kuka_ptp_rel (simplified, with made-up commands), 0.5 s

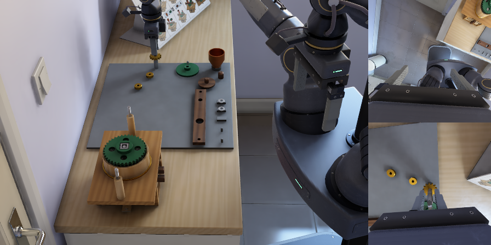R joints 59 48 14 51 -25 68 -27, 398 -681 91, 0 0 -100, -30 -96 0, 25. L joints -23 -11 7 88 -17 112 24, 268 218 493, 0 0 -100, 0 -100 0, 110. Torso joints 584. Base. Camera 653 864 1070, -17 -74 -65, -97 25 -4

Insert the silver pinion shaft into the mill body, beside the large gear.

R: PTP_REL {A1 -0.08, A2 0.59, A3 -0.16, A4 -0.23, A5 -0.03, A6 -0.25, A7 0.04}
R: GRIP(0.2)
